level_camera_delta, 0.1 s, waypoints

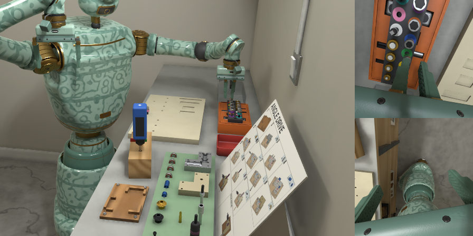R -365 319 1122, 0 100 0, -97 0 -23, 110. L 236 513 1425, 1 100 -1, -100 1 8, 17. Base. Camera 631, 2 40 92, 100 -4 0

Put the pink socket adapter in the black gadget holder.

R500501500500499500500 L458497499500490501500 B500500500
